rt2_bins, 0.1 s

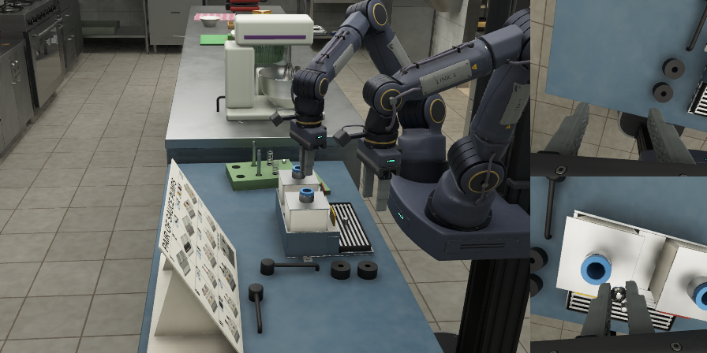R 438 53 211, 0 0 -100, 34 -94 0, 14. L 341 353 271, 0 0 -100, 17 -98 0, 58. Base. Camera 668 1473 820, -8 -91 -40, -100 8 1

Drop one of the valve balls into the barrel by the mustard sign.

0 128 133 122 127 128 128 254 128 128 128 128 128 128 120 128 128 128
